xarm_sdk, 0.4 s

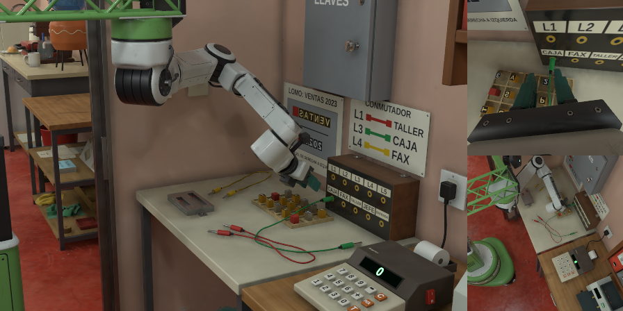R 815 -54 100, 78 14 -62, 18 -98 1, 33. Base. Camera -307 -1335 664, 54 80 -27, 83 -56 0
arm.set_servo_cartesian([815.4, -53.7, 99.8, 179.3, -52.0, 10.8])
arm.set_gripper_position(296)
base.move(0.0, 0.0, 0.0)

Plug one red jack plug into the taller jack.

arm.set_servo_cartesian([782.0, -53.7, 97.6, 178.7, -52.1, 28.7])
